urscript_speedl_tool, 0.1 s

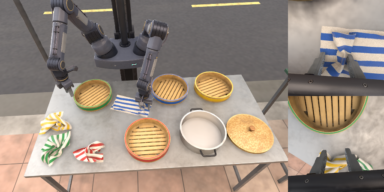R -475 865 782, 0 100 0, 74 0 -68, 40. L -21 1039 794, 0 100 0, -97 0 26, 48. Base. Camera 1796, -2 76 65, 100 2 0

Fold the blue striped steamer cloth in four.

speedl(in_tool([0.000, 0.000, 0.000, 0.00, 0.00, 0.00]), a=5) # right
rq_move(162) # right
speedl(in_tool([-0.002, 0.002, 0.023, 0.00, 0.00, 0.00]), a=5) # left
rq_move(145) # left
set_base([0.000, 0.000, 0.00])
